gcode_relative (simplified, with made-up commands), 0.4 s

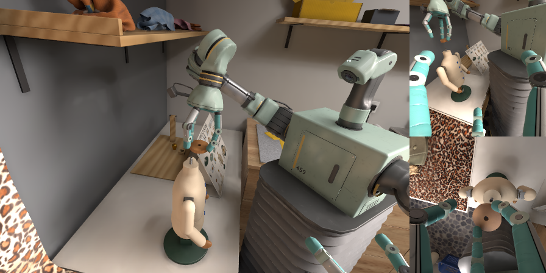R 433 -160 451, 24 14 -96, -83 -49 -28, 62, tips 0 -46 146, 30 18 153, -32 18 154. L 353 215 405, -28 -96 -7, -90 23 37, 142, tips 0 82 147, 71 -41 147, -71 -41 147. Base. Camera 670 281 731, -45 -76 -47, -88 47 8

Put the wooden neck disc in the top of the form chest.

T1 G91 G1 X13.3 Y-11.4 Z-27.6 A2.6 B-1.5 C0.0 S47.1
T2 G91 G1 X0.1 Y0.2 Z-0.1
